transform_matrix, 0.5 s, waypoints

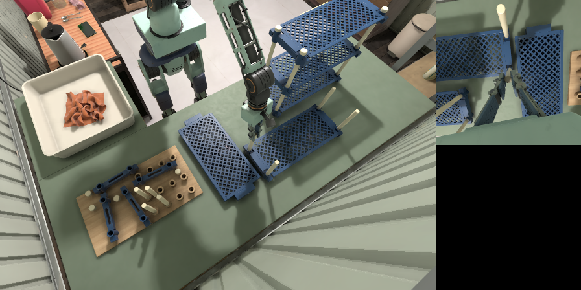R 641 59 970, 17 2 -99, 16 -99 0, 15. Base. Camera 888 -284 1738, -34 23 -91, 53 84 1
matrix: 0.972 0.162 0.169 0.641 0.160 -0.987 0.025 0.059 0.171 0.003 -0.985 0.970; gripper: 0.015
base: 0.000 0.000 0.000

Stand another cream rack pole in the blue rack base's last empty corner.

matrix: 0.972 0.162 0.170 0.641 0.159 -0.987 0.029 0.059 0.172 -0.002 -0.985 0.968; gripper: 0.030
